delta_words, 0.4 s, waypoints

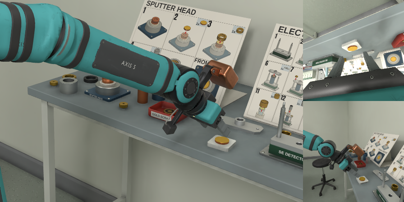R 191 538 1179, 52 70 50, -69 0 72, 59. Camera 600, 2 37 93, 100 -5 0

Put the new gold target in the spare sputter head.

R right 13 down 18 away 13 tipaway 0 close 4
